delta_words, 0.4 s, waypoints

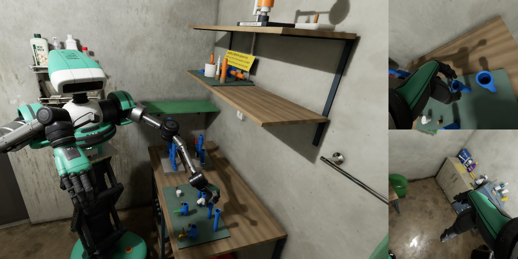R -286 438 497, 0 100 0, 72 0 -69, 96, tips 15 -12 123, 21 106 124, 4 106 125, -13 107 122, -28 104 102. L 143 821 874, 0 100 1, -75 1 -66, 36, tips 15 -20 124, 24 -71 125, 6 -71 125, -10 -40 66, -22 -39 59. Base. Camera 939, 3 42 91, 100 -7 0

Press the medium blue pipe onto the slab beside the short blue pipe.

R right 0 L down 8 tipaway 0 close 15t500492500i500508500m500508500r500500500l500500500 B500500500
